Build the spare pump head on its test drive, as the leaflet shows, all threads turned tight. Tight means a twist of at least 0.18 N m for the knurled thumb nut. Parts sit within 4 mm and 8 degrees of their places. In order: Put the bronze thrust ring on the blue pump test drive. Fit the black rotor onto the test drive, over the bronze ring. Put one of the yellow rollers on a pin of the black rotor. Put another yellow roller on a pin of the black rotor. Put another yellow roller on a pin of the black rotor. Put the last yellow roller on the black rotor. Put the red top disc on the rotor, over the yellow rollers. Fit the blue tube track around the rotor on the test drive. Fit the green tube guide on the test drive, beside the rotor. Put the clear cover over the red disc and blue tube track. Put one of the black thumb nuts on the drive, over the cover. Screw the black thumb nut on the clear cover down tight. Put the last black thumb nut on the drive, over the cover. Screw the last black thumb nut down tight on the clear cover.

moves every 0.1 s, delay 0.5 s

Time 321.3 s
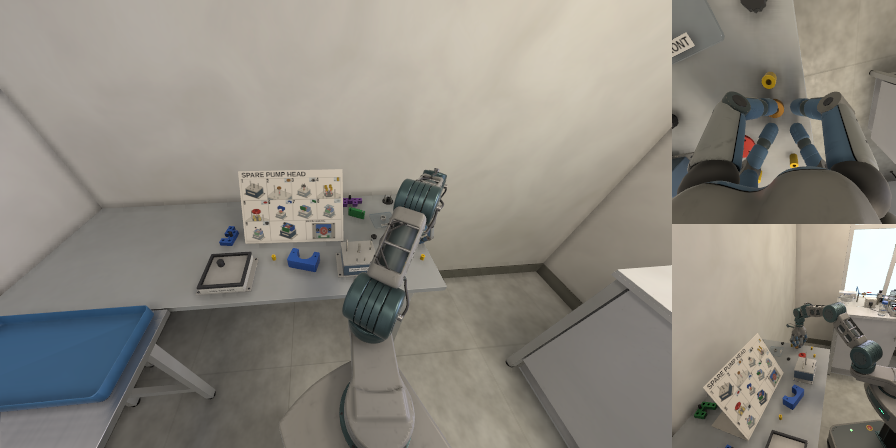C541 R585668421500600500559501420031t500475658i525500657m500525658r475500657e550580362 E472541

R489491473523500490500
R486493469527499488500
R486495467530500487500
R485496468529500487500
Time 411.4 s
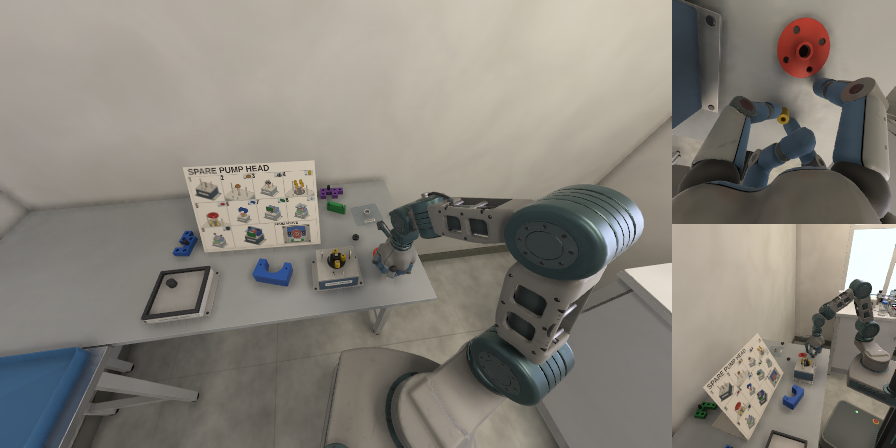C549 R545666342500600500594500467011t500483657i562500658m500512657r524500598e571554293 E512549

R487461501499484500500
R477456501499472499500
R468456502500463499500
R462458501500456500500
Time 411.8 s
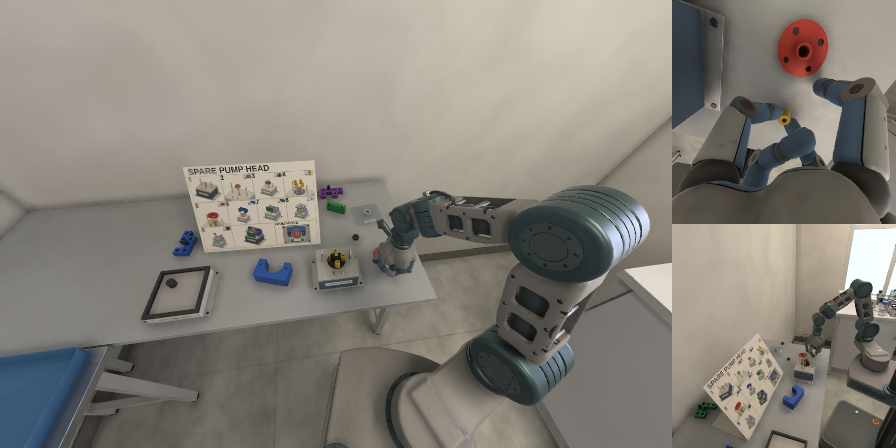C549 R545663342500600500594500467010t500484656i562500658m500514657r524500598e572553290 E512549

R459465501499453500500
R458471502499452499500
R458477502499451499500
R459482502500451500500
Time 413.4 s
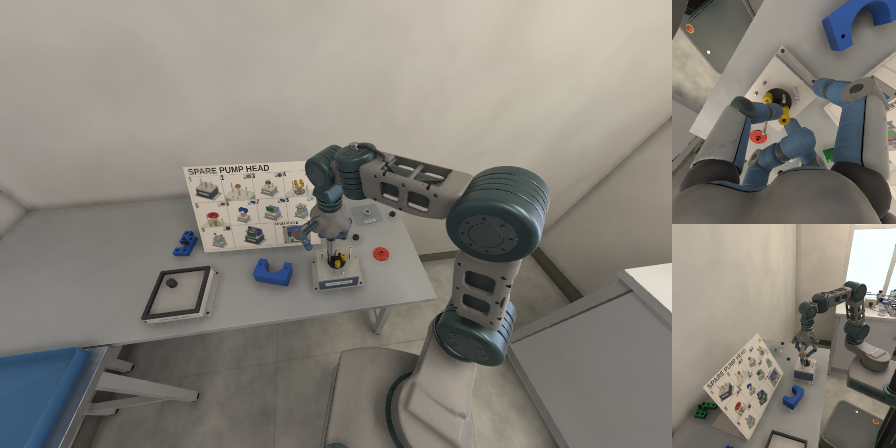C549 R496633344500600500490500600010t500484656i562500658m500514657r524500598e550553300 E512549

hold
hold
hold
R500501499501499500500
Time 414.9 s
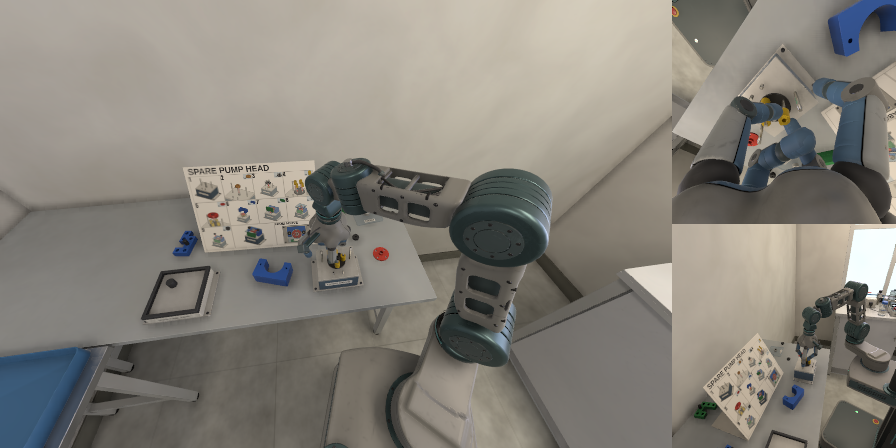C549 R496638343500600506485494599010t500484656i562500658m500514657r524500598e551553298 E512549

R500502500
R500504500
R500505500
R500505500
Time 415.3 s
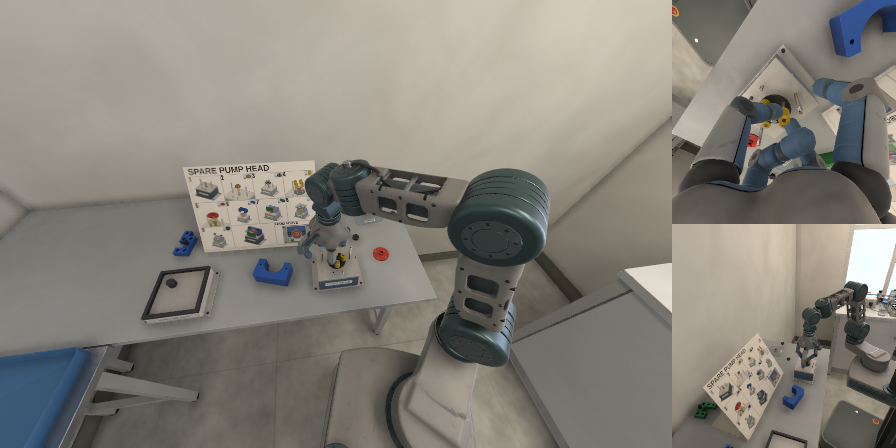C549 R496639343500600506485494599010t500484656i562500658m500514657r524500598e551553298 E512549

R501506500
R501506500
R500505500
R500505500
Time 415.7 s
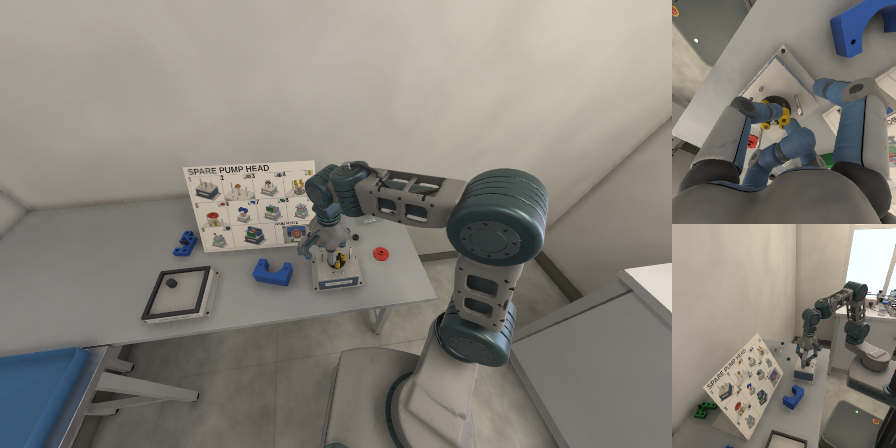C549 R496640343500600506485494599010t500484656i562500658m500514657r524500598e551553298 E512549

R500505500
R500505500
R500504500e500504500
R500503500
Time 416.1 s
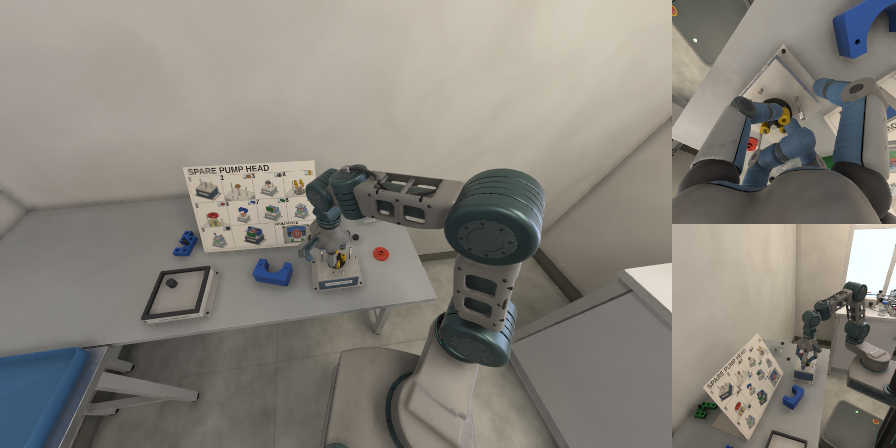C549 R496643343500600506485494599010t500484656i562500658m500514657r524500598e550553298 E512549

R500502500
R500501500
hold
hold
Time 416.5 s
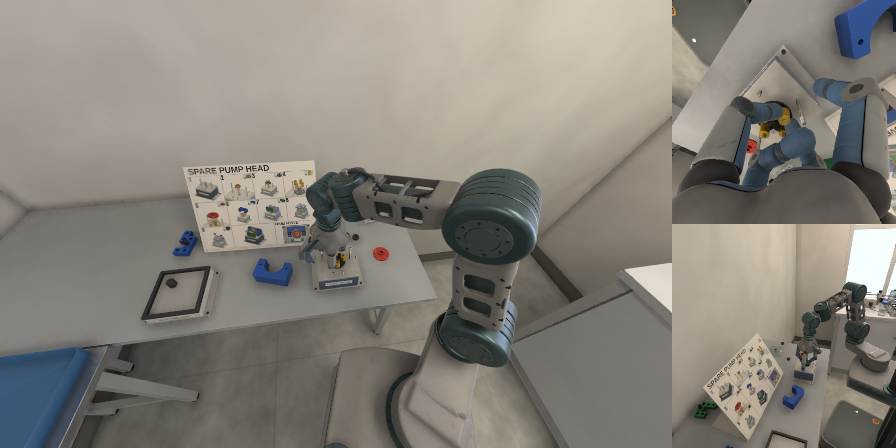C549 R496645343500600506485494599010t500484656i562500658m500514657r524500598e550554299 E512549

R500501500
hold
Rt500492499m500505500
Rt500493498
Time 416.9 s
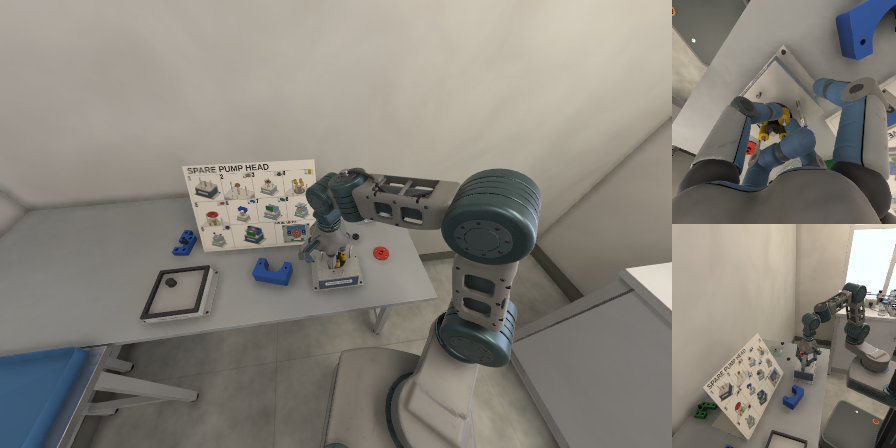C549 R496645343500600506485494599010t500484656i562500658m500514657r524500598e550554299 E512549

Rt500493498m500505500
Rt500495501m500505500
Rt500498502m500505500
Rt500499503m500505500
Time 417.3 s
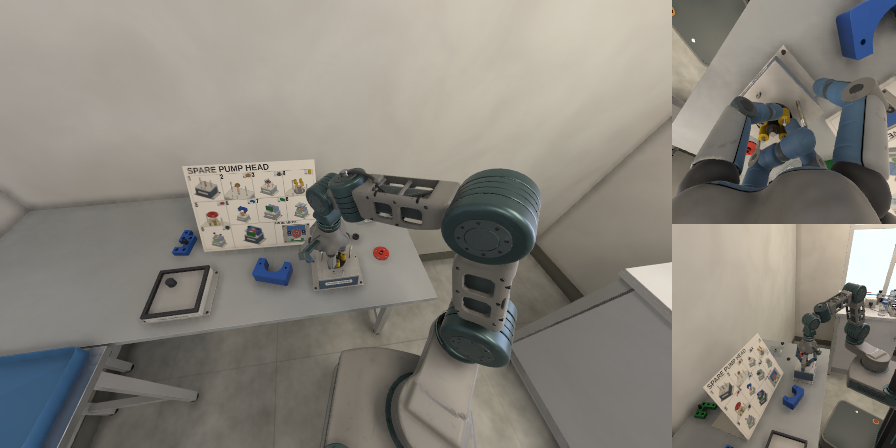C549 R496645343500600506485494599010t500485656i562500658m500514658r524500598e550554299 E512549

hold
hold
hold
hold
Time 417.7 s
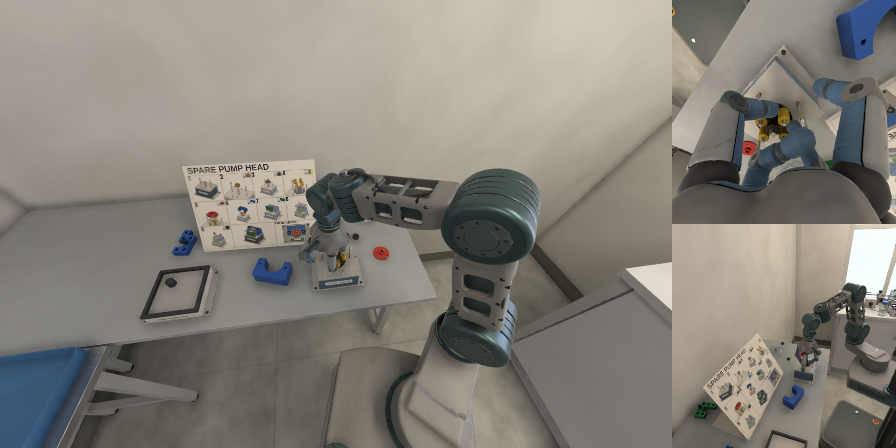C549 R496645343500600506485494599024t500476655i562500658m500520657r524500598e550554299 E512549

R500494500
R501487500500501500500
R503477500501503500500
R508469501501508501500
R522470503504522502500
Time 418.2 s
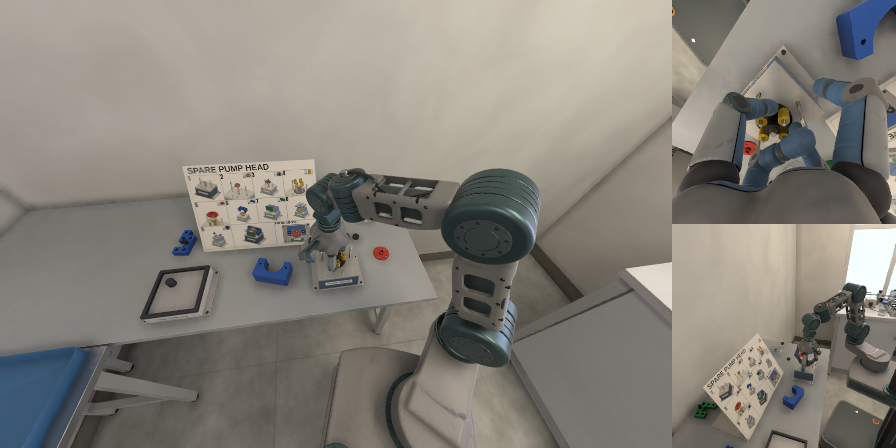C549 R496645343500600506485494599029t500476657i562500658m500524657r524500598e550554299 E512549

R538477507506538504500
R547487509508546506500
R548495510508548507500
R548505509508548509500
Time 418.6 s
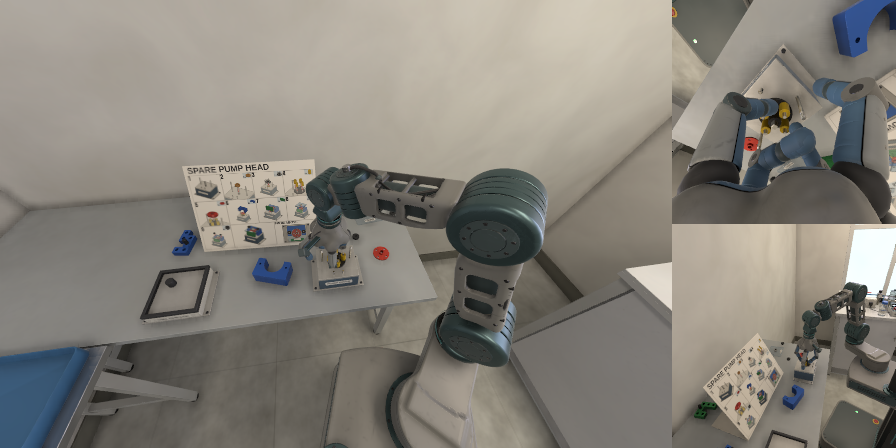C549 R497637343499600507489493599029t500476657i562500658m500524657r524500598e553552296 E512549

R547514509508547510500
R543519508507542511500
R536520508506536510500
R529518506505529509500
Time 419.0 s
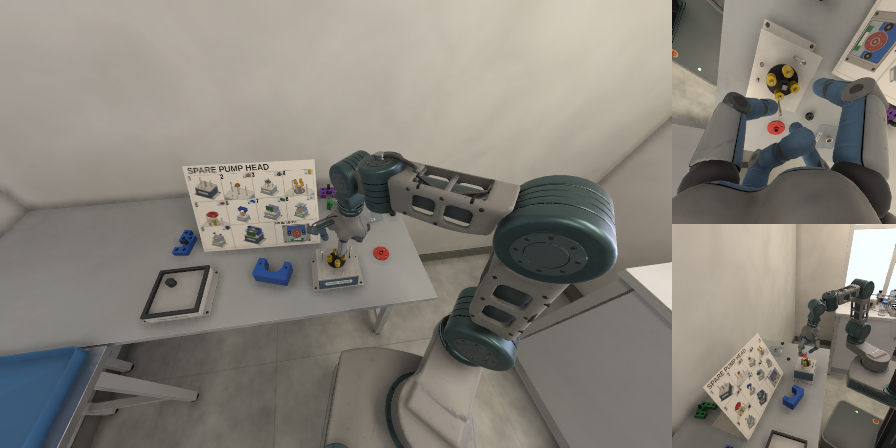C549 R513629346499599517544486589029t500476657i562500658m500524657r524500598e567550287 E512549

R523515505504522508500
R516511503503515505500
R509507501502509503500
R503503500501504501500
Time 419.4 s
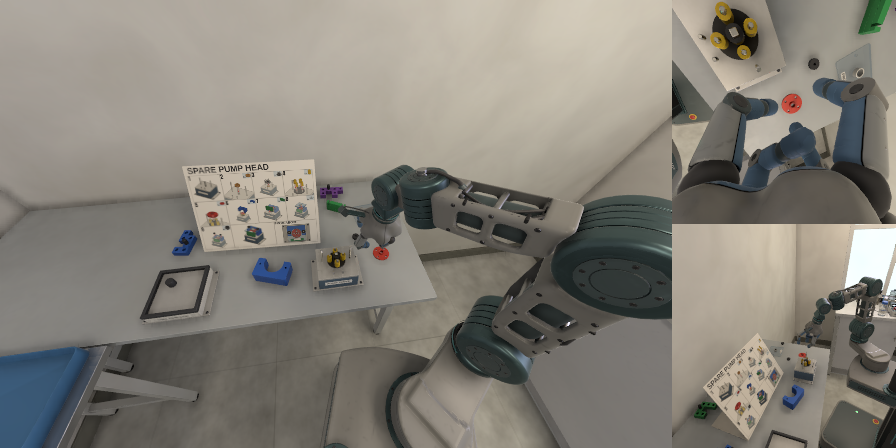C549 R532635351499596528591489541029t500476657i562500658m500524657r524500598e576549279 E512549

hold
R500500500500500500500
hold
Rt500487500i488500500m500507499r499500508
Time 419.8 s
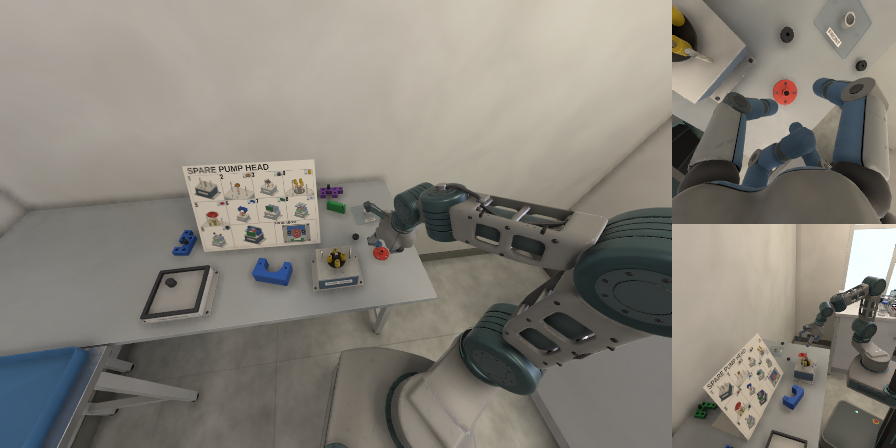C549 R541641353499594534599497511029t500476657i562500658m500524657r524500598e578549277 E512549

Rt500486500i486500500r495500512
Rt500487500i487500500m500507500r495500513
Ri488500500m500510501r494500513
Rt500498500i489500500m500509501r493500512
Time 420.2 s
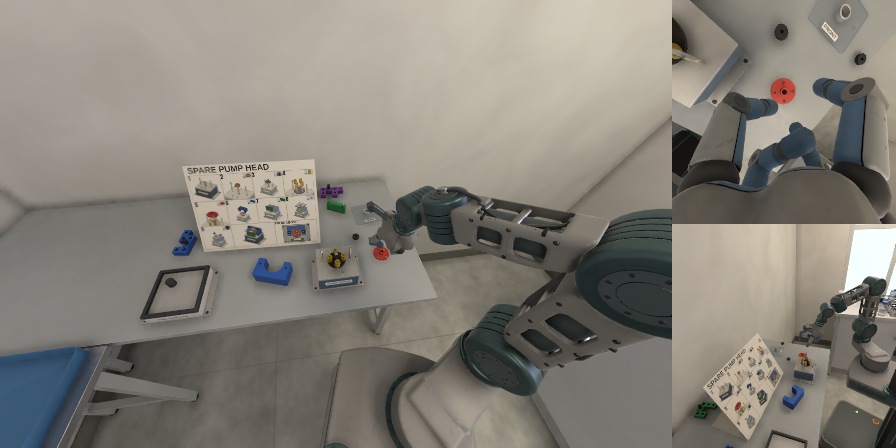C549 R541642352499594534600498509029t500476657i561500658m500524657r524500599e578549277 E512549

Rr493500512
Rr492500512
Rr491500511
Rr491500511
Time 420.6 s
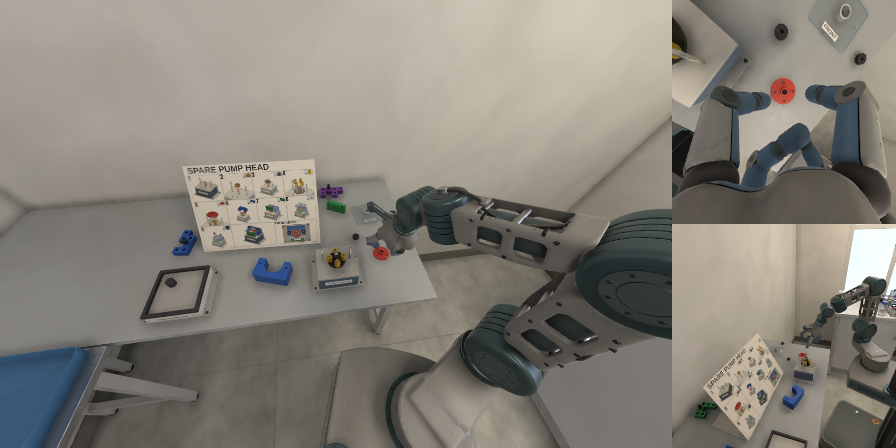C549 R541642352499594534600498509051t500461658i548500658m500532657r519500611e578549276 E512549

Rr490500511
Rr490500510
Rr489500510
Rr488500509
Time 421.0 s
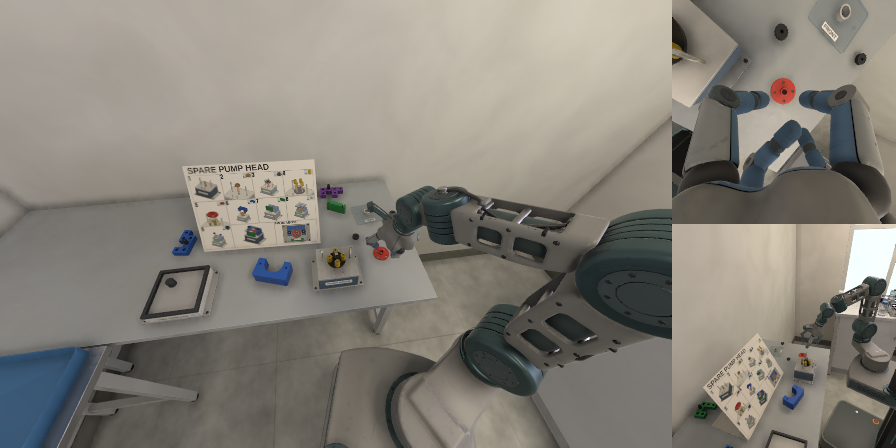C549 R541642352499594534600498509059t500461658i539500658m500539658r510500625e578549277 E512549

Rr488500509
Rr487500508
Rr487500508
Rr486500507
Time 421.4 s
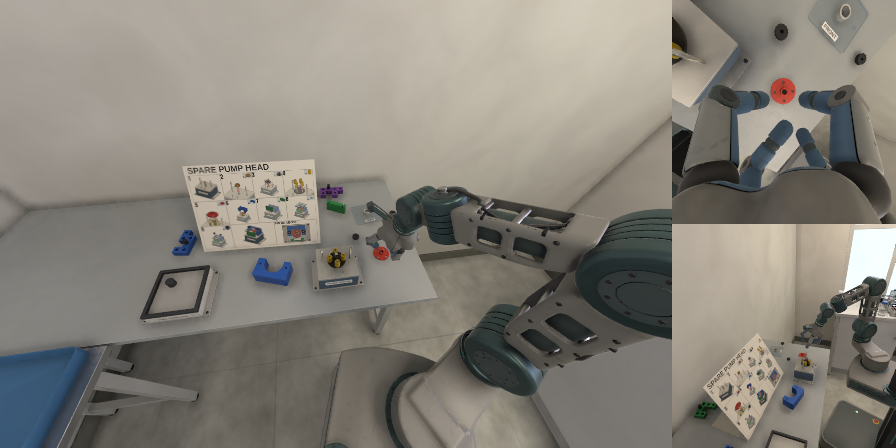C549 R541642352499594534600498509059t500461658i539500658m500539658r499500637e578549277 E512549

Rr486500506
Rr486500506
Rr487500505
Rr489500504
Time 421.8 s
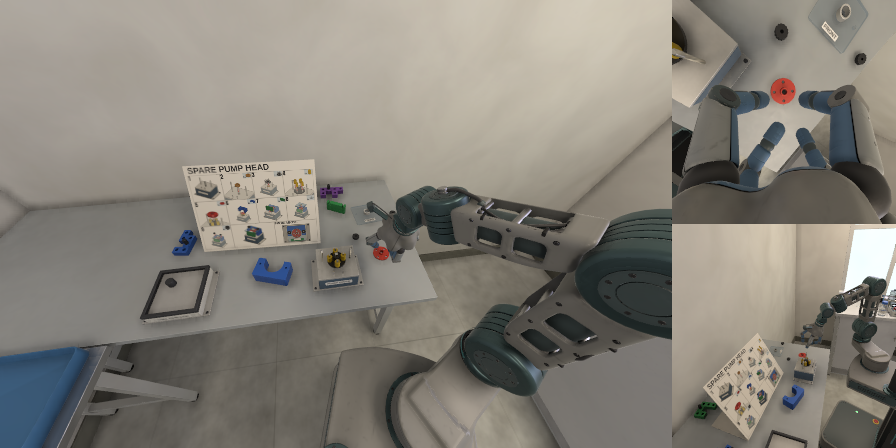C549 R541642352499594534600498509059t500461658i539500658m500539658r485500647e578549277 E512549

Rr492500503
R500500501t500501500i499500500m500499500r496500502
R500504503497500500500
R500510507494500500500
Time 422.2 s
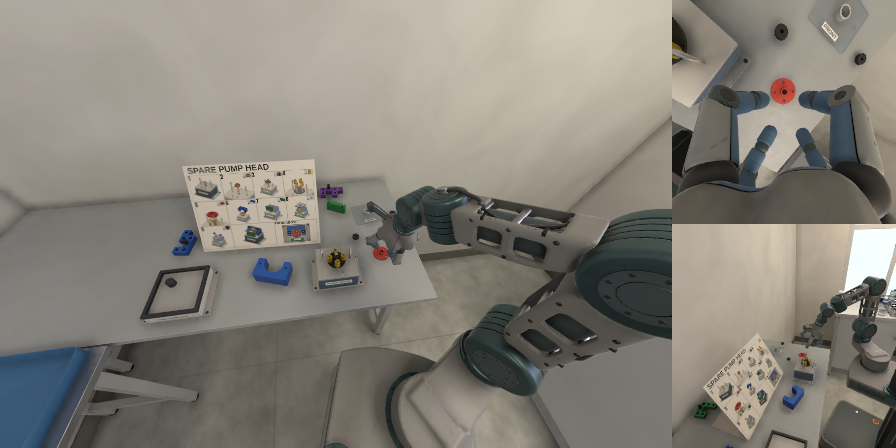C549 R541642352499594534600498509059t500461658i539500658m500539658r469500655e578549277 E512549

R499520514488500499500
R498529519483500499500
R498534521481500499500
R499535519483500500500
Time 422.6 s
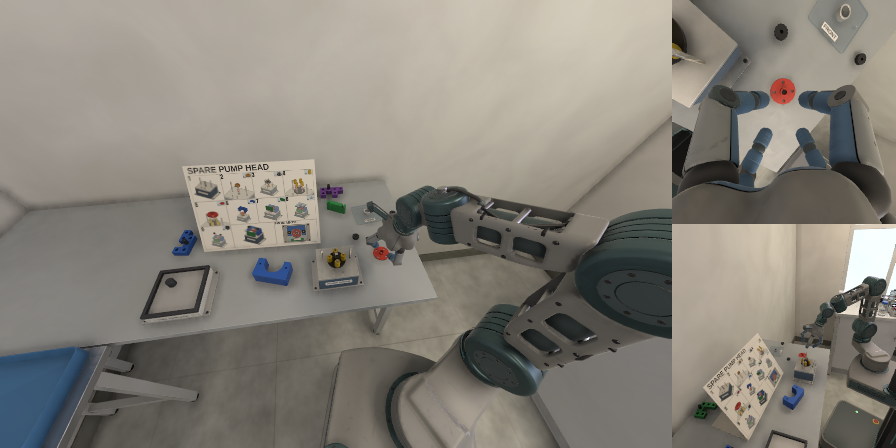C549 R541642353499594533600498509058t500462658i539500658m500538658r462500658e578549278 E512549

R500531512489500500500
R500525505495500500500
R500517501
R500510500
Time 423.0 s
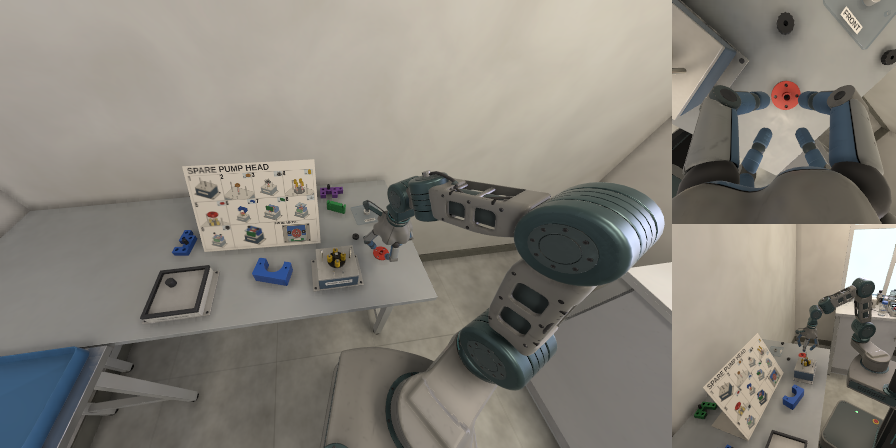C549 R541654359500599511600499509057t500462658i538500658m500538658r462500658e568553296 E512549

R500505500
hold
hold
hold
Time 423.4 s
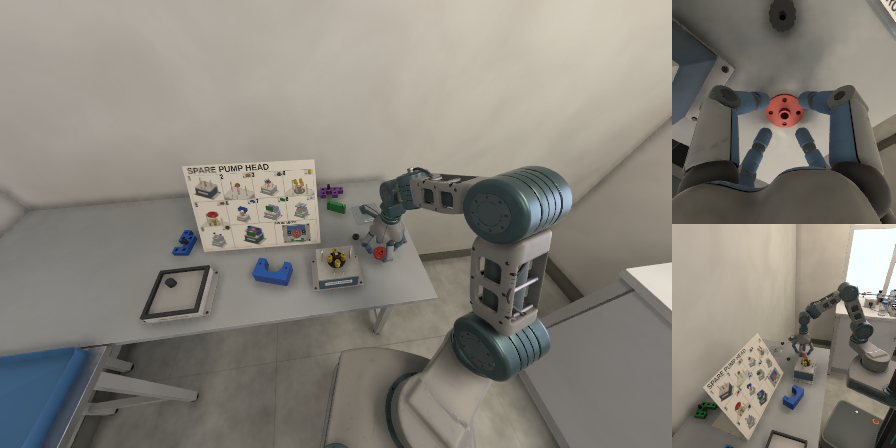C549 R541665362500600499600500510057t500462658i538500658m500538658r462500658e564558309 E512549

Rt500505500i495500500m500494500r506500500
hold
Rt500505500i495500500m500494500r506500500
Rt500505500i495500500m500499500r501500500
Rt500500499i494500500
Rt500503499i496500499m500495498r505500498
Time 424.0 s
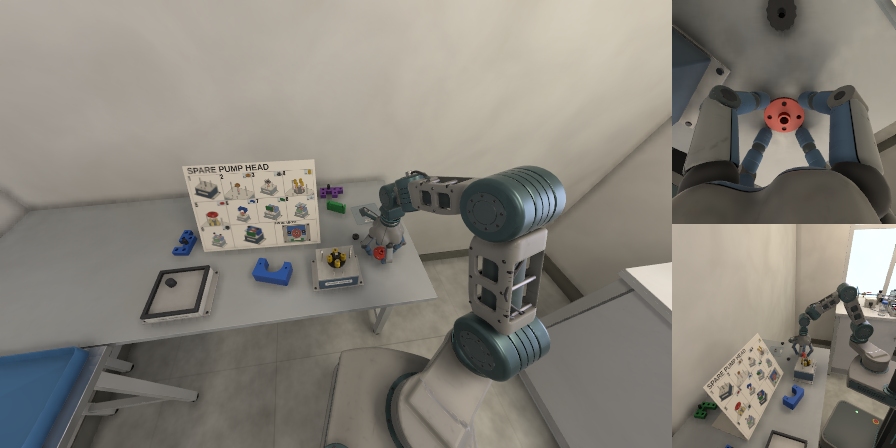C549 R541666363500600500600500509057t500462658i538500658m500538658r462500658e564558309 E512549

Rt500505498i492500497m500489497r511500497
Rm500490497
Rt500505499i492500497m500491497r509500497
Rt500504498i493500497m500492497r508500497
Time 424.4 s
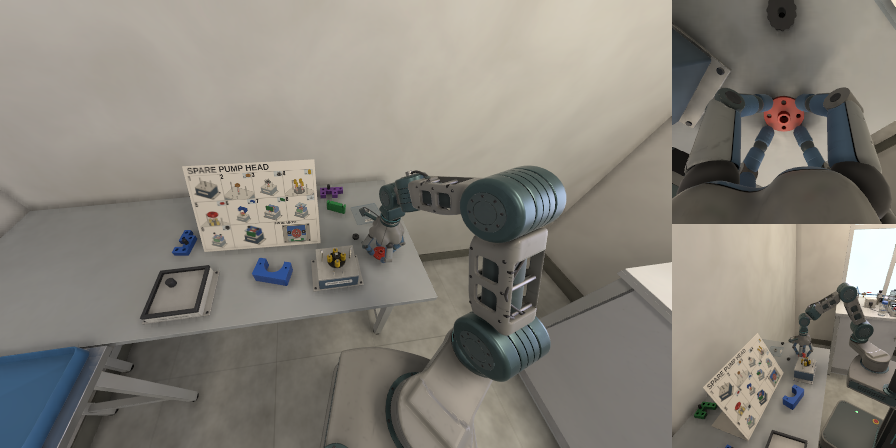C549 R541666363500600500600500509047t500468657i532500658m500533658r466500658e564558309 E512549

Rt500505499i492500497m500491497r509500497
Rt500506498i490500496m500490496r510500496
Rt500507498i489500496m500489496r512500496
R500498500t500507497i488500495m500487495r513500495
R500494500t500508496i487500494m500486494r514500494
R500485500t500509497i486500494m500485494r515500494
R499474500500499500500t500510496i484500493m500484493r516500493
R495464498500497500500t500511496i483500493m500483492r518500492
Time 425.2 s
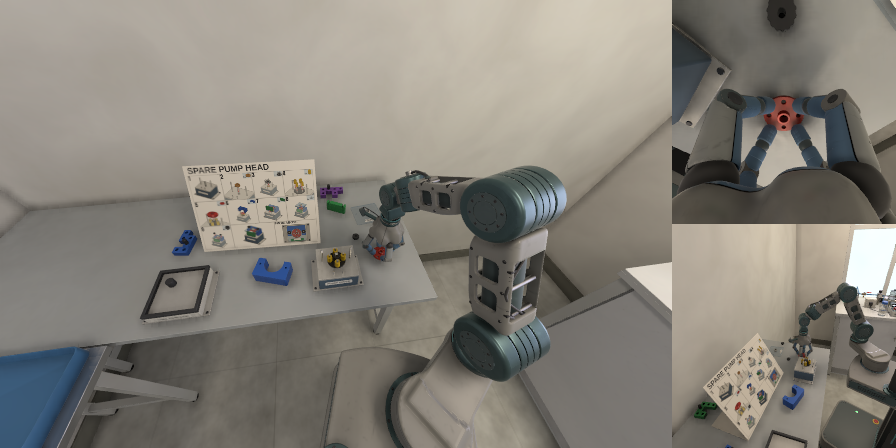C549 R541666363500600500600500509038t500471656i528500656m500528656r472500656e564558309 E512549

R488455494500493500500i482500492m500481491r519500491
R481450491500489500500t500512495i481500491m500480491r520500491
R477449489500486500500
R471454487499483500500
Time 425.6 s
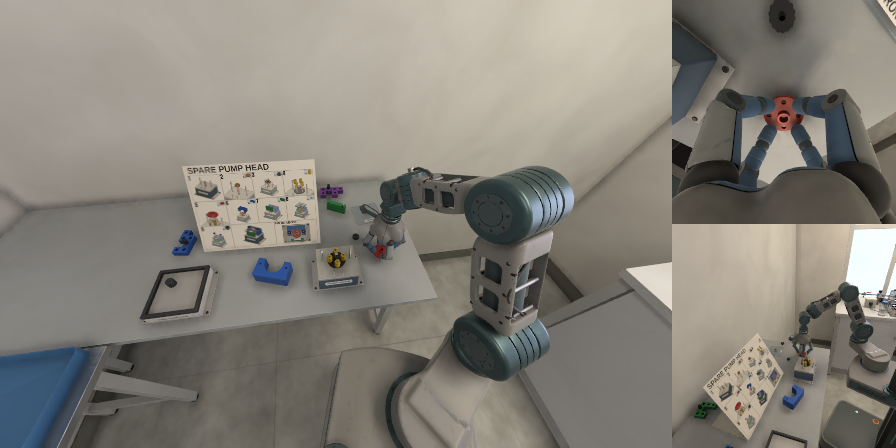C549 R540659362500600500599500510037t500471656i528500656m500528656r472500657e565556306 E512549

R462462483499478499500
R455476479499474499500
R451491477499472500500
R454500479500473500500
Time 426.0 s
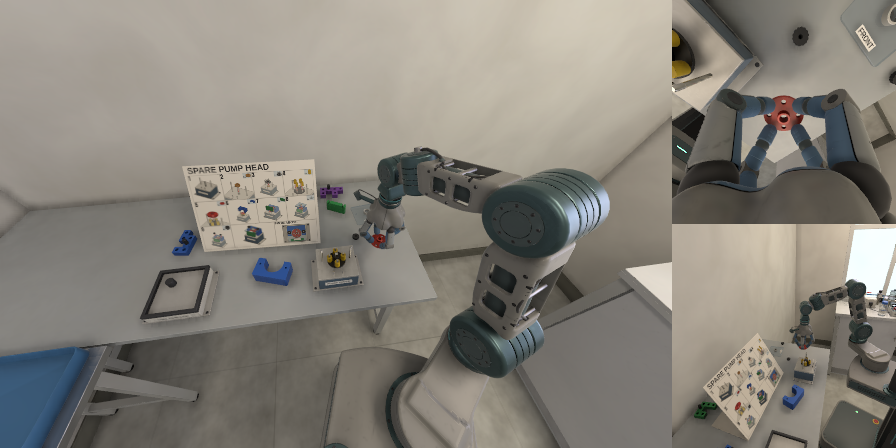C549 R532636358500600501596500527037t500471656i528500656m500528656r472500657e566552298 E512549

R459504481500475500500
R468508485500481500500
R479512490500488501500
R490514495499493501500
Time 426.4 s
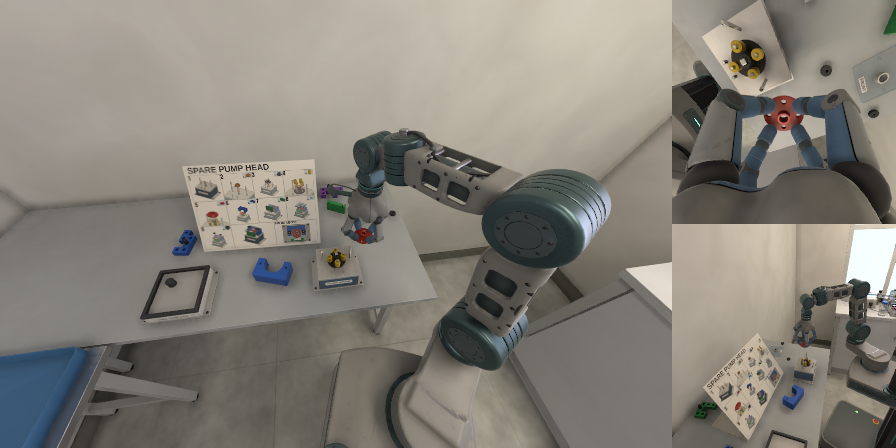C549 R513628350500600500579500562037t500471656i528500656m500528656r472500657e561551296 E512549

R496511498
R499507500500500500500
hold
hold
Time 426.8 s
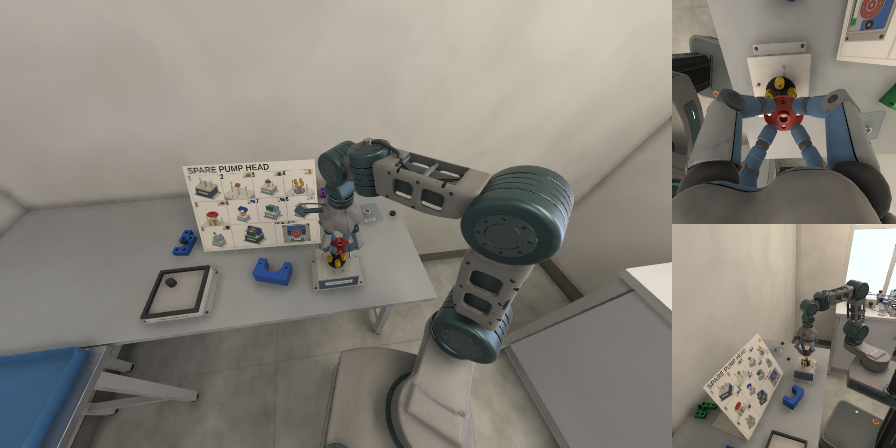C549 R501631344500600500562499579037t500471656i528500656m500528656r472500657e555551297 E512549

hold
hold
hold
hold
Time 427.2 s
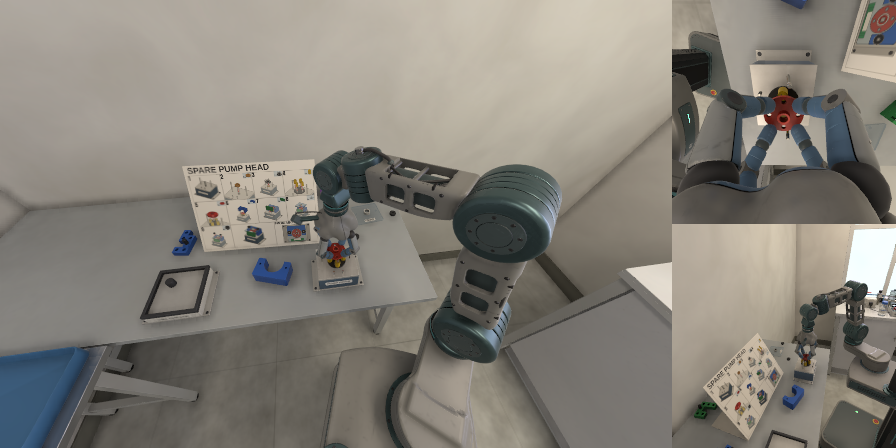C549 R500635344500600500560500580037t500471656i528500656m500528656r472500657e553552298 E512549

hold
R501501500
R501503499500499500500
R501504499500498500500
R501504499
R501504500
R500503500
R500502500
R500502500
